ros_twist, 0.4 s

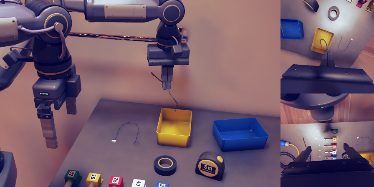R 371 73 231, 0 0 -100, 0 100 0, 110. L 571 378 178, -1 2 -100, -98 -21 0, 1. Camera 610 -456 629, -12 86 -50, 99 14 0

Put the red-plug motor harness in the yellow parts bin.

right_twist: {linear: {x: -0.001, y: 0.000, z: 0.000}, angular: {x: 0.00, y: 0.00, z: 0.00}}
right_gripper: {position: 0.110}
left_twist: {linear: {x: 0.054, y: -0.018, z: 0.001}, angular: {x: -0.04, y: 0.01, z: 0.07}}
left_gripper: {position: 0.000}
